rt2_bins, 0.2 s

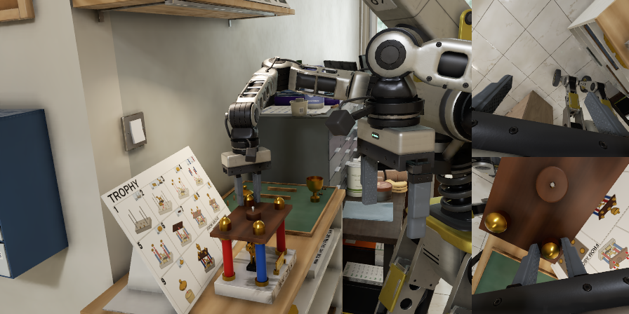R 448 -133 168, 0 0 -100, 98 18 0, 33. L 342 344 305, 0 0 -100, 0 -100 0, 110. Base. Camera 629 843 535, -15 -96 -25, -98 17 -6

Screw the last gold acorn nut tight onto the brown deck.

0 128 128 128 128 128 213 177 128 128 128 128 128 128 0 128 128 128
